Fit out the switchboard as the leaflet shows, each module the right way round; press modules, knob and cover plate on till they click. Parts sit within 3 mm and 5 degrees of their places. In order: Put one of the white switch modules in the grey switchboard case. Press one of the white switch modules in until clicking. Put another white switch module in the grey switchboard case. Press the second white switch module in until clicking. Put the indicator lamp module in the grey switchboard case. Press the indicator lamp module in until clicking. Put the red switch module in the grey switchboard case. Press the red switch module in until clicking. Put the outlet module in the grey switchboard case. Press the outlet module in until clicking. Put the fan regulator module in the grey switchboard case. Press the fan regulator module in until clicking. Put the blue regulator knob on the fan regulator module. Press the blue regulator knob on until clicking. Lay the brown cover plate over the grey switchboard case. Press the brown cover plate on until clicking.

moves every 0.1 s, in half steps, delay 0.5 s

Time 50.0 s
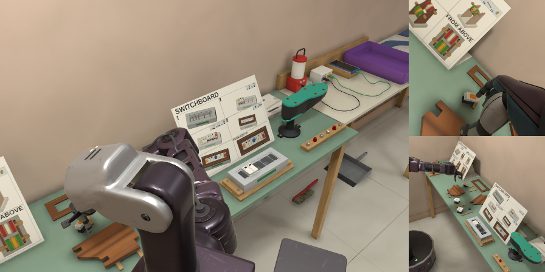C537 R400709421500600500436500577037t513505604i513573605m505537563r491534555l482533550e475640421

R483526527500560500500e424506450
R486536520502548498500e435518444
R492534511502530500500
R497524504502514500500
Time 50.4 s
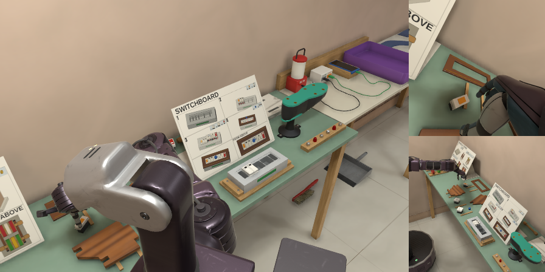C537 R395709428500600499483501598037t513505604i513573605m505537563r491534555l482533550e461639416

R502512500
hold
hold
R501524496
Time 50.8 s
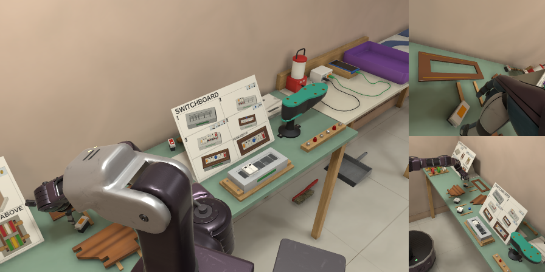C537 R391715434500600499526501597037t513505604i513573605m505537563r491534555l482533550e446639406

R501544496t500507500i500493500
R503538496t500513500i500487500
Rt500502500i500498500
Rt500505500i500495500m500500499r500500499l500500499
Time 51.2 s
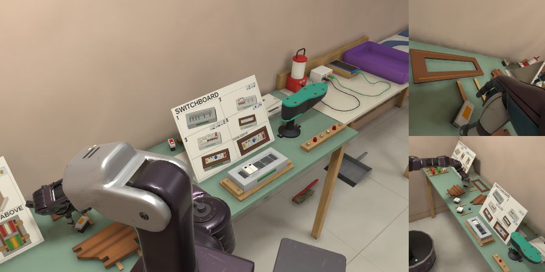C537 R391718434500600500532500595037t513505604i513573605m505537563r491534555l482533550e443643403

Rt501508499i501493499m500500497r500500497l501500498
hold
Rt500510499i501491499m500500497l501500498
Rt500511499i501490499m500500497r500500498l500500498
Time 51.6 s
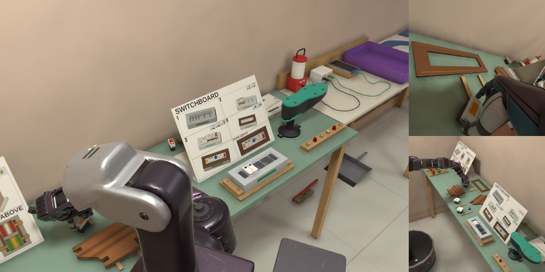C537 R391725434500600500532500595029t513511604i512567605m505537563r491534555l482533550e442647400

Rt500512499i501489499r500500498
R500498498t501513498i501487498m500500497r500500498l500500498
R500488498
R502474498500498500500t501514498m500500497r500500498l501501498
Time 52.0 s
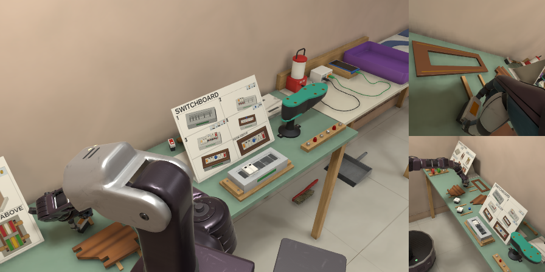C537 R391725434500600500531500595027t513512604i513566605m505537560r491534553l482533548e442647400

R512450500500494500500
R526432501500484500500e545436555
R555420508500466500500m500501498r500501498l500501499e584420578
R587416513500450500500
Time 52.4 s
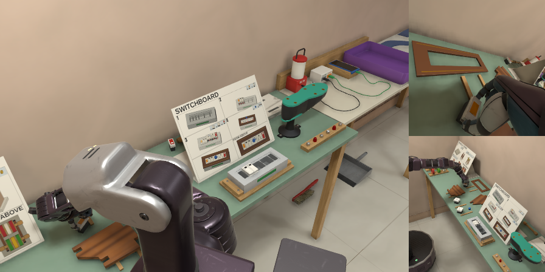C537 R391725434500600500532500595026t513513604i512565605m505537556r492534551l482533546e442647400

R611416517498438500500
R619416517498430500500e686442563
R617424515498430500500r500501499l500501499e695468536
R608432511498434500500e690504515
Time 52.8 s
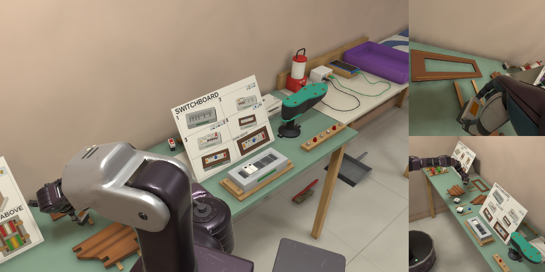C537 R393716435500600500526500596026t513513604i512565605m505537554r492534549l483534544e447639407

R584456507498448498500
R557470508502464498500
R526488503500482500500
hold
